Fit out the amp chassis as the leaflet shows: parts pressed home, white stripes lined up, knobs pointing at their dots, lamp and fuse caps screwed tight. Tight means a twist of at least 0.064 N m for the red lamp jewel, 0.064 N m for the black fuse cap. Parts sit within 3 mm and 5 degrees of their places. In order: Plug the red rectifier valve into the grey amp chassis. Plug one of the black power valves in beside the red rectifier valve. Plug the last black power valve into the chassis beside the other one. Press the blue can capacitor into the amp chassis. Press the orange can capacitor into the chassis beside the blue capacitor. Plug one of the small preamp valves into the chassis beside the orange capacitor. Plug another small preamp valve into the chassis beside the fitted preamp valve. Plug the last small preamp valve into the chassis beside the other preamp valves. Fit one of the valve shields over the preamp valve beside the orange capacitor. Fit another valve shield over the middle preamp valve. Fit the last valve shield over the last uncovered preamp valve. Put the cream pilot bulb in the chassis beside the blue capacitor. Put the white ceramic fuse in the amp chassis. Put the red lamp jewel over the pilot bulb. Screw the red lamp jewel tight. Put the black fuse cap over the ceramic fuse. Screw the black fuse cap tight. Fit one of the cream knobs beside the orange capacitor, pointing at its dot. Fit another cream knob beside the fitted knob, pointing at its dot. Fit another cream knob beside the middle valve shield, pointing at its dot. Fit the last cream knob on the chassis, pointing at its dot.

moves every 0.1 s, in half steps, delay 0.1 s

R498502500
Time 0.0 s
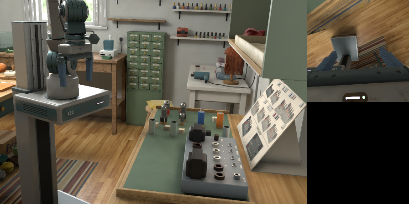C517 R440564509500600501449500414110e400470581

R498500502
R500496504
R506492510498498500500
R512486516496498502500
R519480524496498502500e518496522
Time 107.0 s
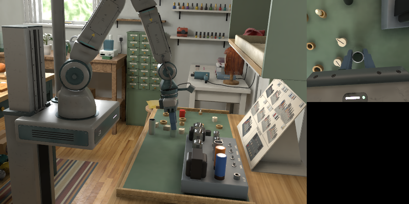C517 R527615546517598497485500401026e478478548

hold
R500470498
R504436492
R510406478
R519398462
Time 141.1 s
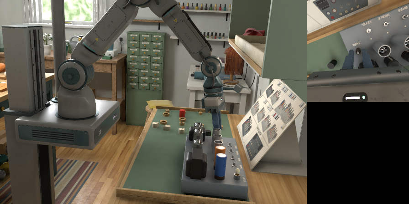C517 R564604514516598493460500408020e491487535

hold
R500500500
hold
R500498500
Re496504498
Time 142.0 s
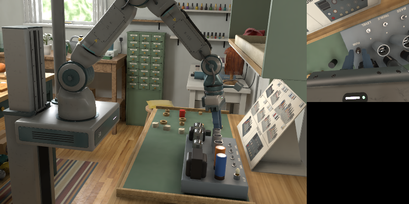C517 R564604514516598493460500408020e489489535

Re486516502
Re484520502
R500498500e482522502
Re480526502
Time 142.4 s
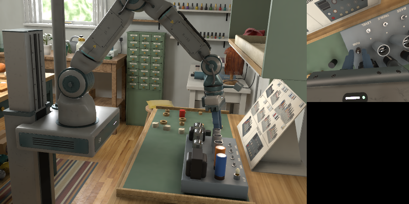C517 R564604514516598493460500408020e486493536

Re480528502
Re480530502
Re480530502
Re480532502
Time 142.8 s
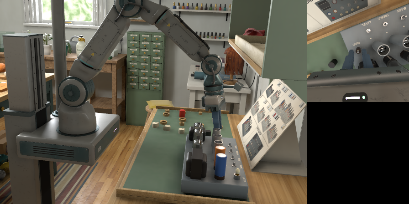C517 R564604514516598493460500408020e482499536

Re480532502
Re482532502
Re482532502
R498500500e484534502
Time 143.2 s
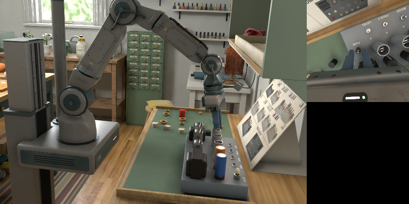C517 R564604514516598493460500408020e478505537

Re484534502
Re484534502
Re486536502
Re486538502
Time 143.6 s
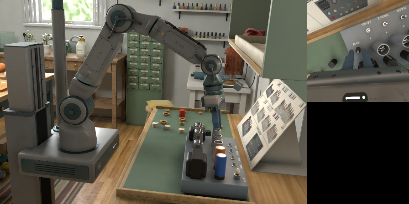C517 R564604514516598493460500408020e475512537

Re486538500
Re488538500
R500502498e490538500
Re492532502
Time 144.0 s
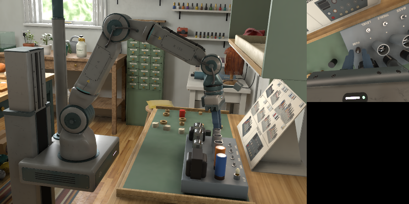C517 R564604514516598493460500408020e472520537

Re494526500
Re496520500
Re496516500
hold
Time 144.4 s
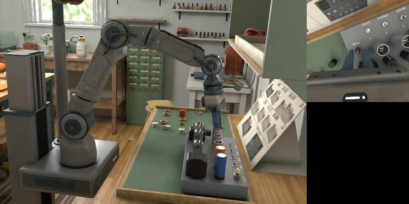C517 R564604514516598493460500408020e471525538

R500502500e498508500
Re500506500
hold
hold
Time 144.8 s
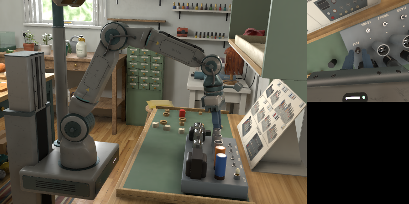C517 R564604514516598493460500408020e470526538

hold
R494488520
R489476544500500498500
R480480578500500496500
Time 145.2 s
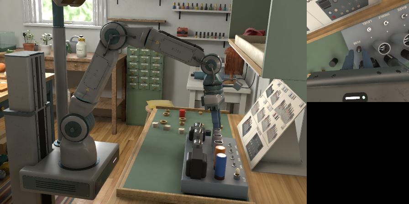C517 R563602518517598493460500408020e468525539

R474498603498500494522
R473508617
R473510619498500494500
R473512615498500494500
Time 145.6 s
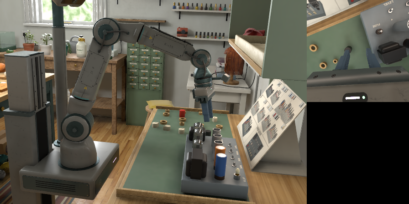C517 R558602541520598491460500408042e460522544

R471514615498500494500
R473514617498498496500
R473514617500498496500
R473514617500500494500
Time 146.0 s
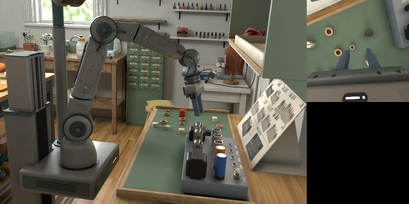C517 R552605565524597490461500408042e457521549

R473512615498500494500
R471514617498500494500
R473514615498500494500
R471512615
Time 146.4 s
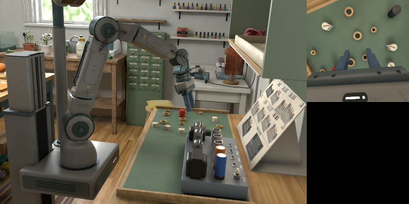C517 R546607588529595488460500408042e457522555

R472514611500500496500
R478516593500500496500
R485518564498500496500
R493512532
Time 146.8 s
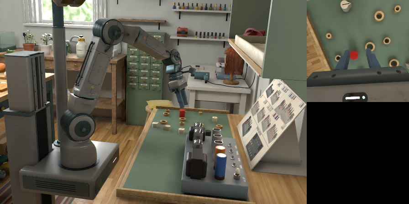C517 R542611607531594486460500408042e460524562

R496506510
hold
hold
R504524500
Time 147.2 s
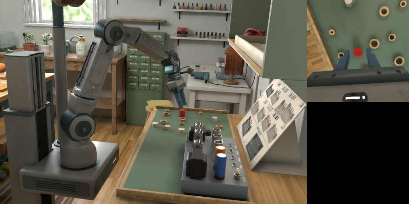C517 R542611609531594486460500408042e461524563

R506546500
R504544500
R502524500
hold
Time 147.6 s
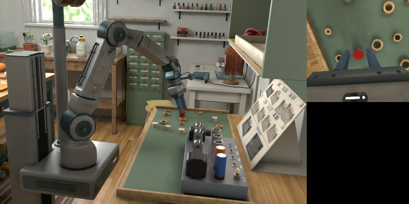C517 R542619609531594486460500408042e463526565

hold
hold
R498500498502500500460
R500500498500500500460
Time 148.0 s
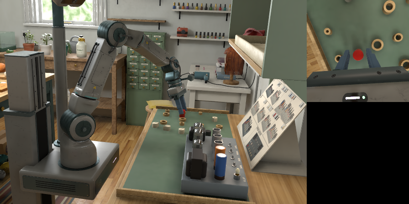C517 R542619609531594487460500408025e463526565

R500500500500500500475
hold
hold
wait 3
R500468494500496500500
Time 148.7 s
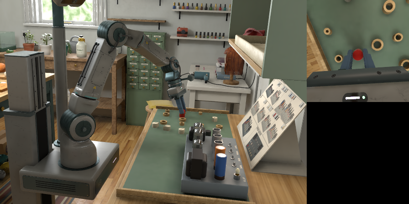C517 R542619609531594487460500408025e463526565

R502434486500494500500
R505408460500492500500
R510410432500490500500
R516424404500490500500
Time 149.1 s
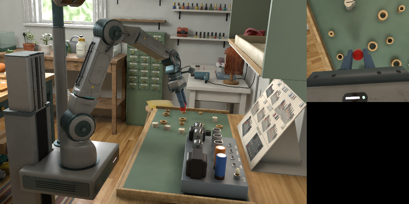C517 R543606604532594488464500407025e457522558

R517442388500490500500
R517462380498490500500
R519474376498488500500
R519482374500488500500
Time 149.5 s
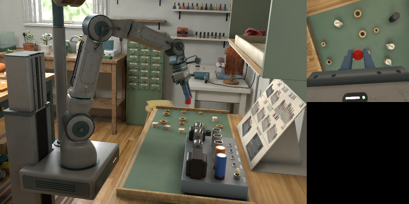C517 R546595580533594491472500404025e448519549

R519484374500490500500
R519486374498490500500
R519486374498490500500
R519486374498490500500
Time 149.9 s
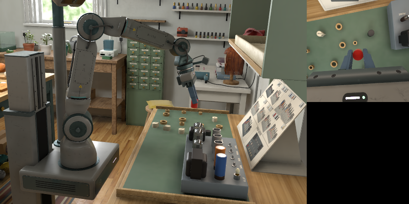C517 R550591555533594493480500402025e445518544

R519484374500490498500
R519486374500488500500
R519486374498488500500
R519486374498490500500
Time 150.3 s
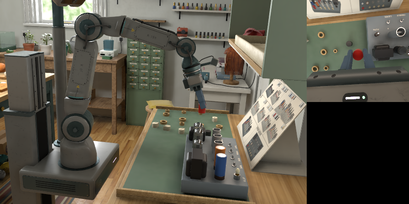C517 R554588528533594496487501401025e448519541

R519486374498490498500
R519486374500488500500
R519486374500488500500
R519486374500490500500
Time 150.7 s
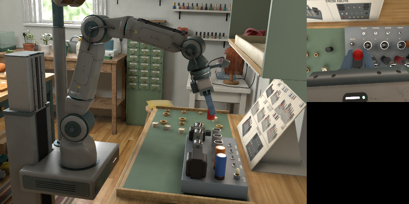C517 R558585502534594499496501400025e458521536

R519486374498490498500
R519486374498490498500
R517490374498490500500
R519498374500490500500
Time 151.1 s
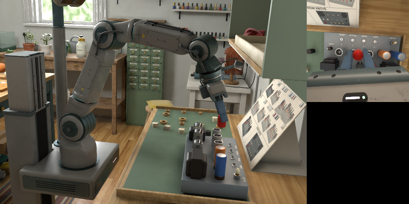C517 R561582476534594501503500400025e470527524

R519512376500488500500
R517538386500488498500
R514564402500490498500
R511576438498492500500
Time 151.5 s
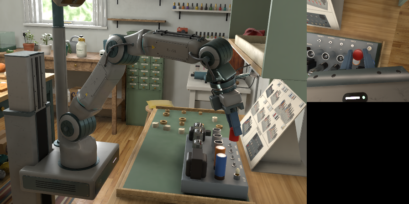C517 R565587452534594505511501401025e481539508

R505572470498494500500
R502544494e510508500
hold
R500502502
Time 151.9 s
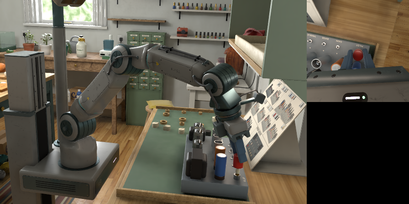C517 R566599445534594505515500401025e484542506

hold
R500502500
R500512502
R500522502
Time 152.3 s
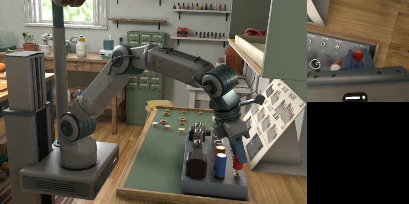C517 R566600446534594505515500401025e484542506

R500526502
R500522500
R500518500
R500516500
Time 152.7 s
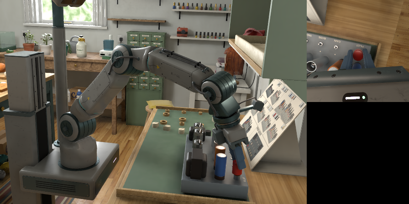C517 R566605446534594505515500401025e484542506

R498512500
hold
hold
R498502500500524500507
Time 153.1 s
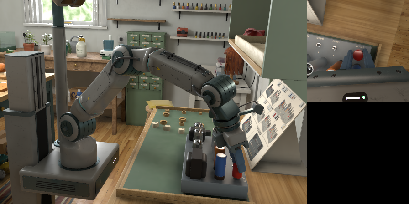C517 R566606446534594505515500401026e484542506

R498502500502550500500
R498502498502578502500
R496502498502594502500
R496502498502602502500
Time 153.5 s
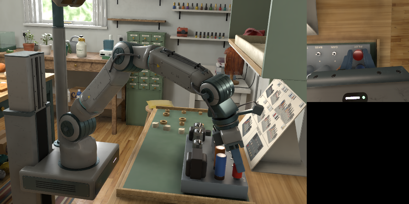C517 R566606445533594491475500403026e485539514

R494502498502596500500
R496502500502564500500
hold
R498502504502506500500
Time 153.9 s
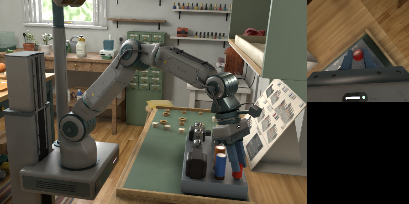C517 R566606444524594475428500430026e490540521

hold
hold
R498502504502500500510
R498502504502500500505
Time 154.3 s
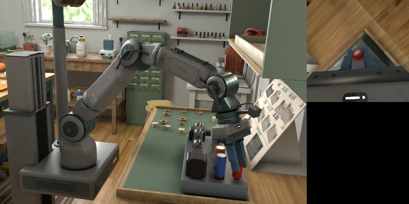C517 R566606444524594475428500431026e490540522

hold
R498500500
R498500500502496502500
R498502502506472508500
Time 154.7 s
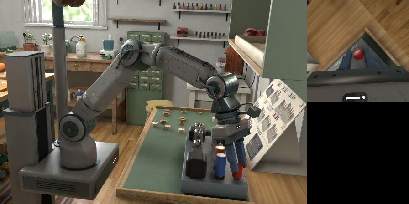C517 R565606445524594476428500431031e490540521

R500504502512444516500
R500504502515416528500
R498506502513398536500
R496506504507388536500
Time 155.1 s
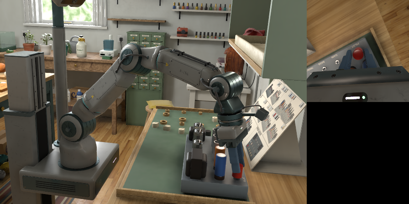C517 R565607446517598493465499406031e493548509

R496506500501386532500
R496502500498386518500e521540476
R500502500498386508500
R498500502498386500500
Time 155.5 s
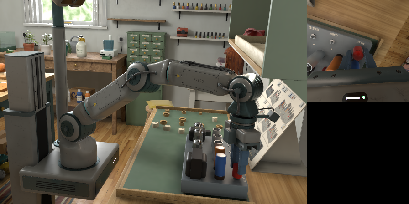C517 R564608446500600501544501410031e497556502

R500500502498384500500
R500500500500384500500
R500500498500386500500
R500500500500386500500
